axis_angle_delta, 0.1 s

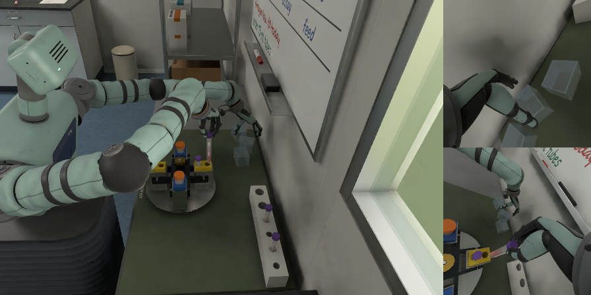R 553 58 256, 0 1 -100, 72 70 1, 13, tips 13 25 104, 18 51 105, 4 50 105. L 716 289 88, 0 0 -100, -95 30 0, 80, tips 12 7 104, 18 -86 105, 3 -85 105. Base. Camera 520 -719 801, 7 79 -61, 100 -6 4

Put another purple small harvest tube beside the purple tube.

right position: -0.4 0.6 -0.3; rotation: -0.08 0.12 0.99 0.9; gripper: 0.0; thumb: 0.3 2.0 -0.7; index: -0.1 -1.4 -0.5; middle: 0.0 -0.7 -0.3
left position: 0.0 0.0 0.0; gripper: 7.9; thumb: 0.0 0.0 0.0; index: 0.0 0.0 0.0; middle: 0.0 0.0 0.0
base: 0.0 0.0 0.0
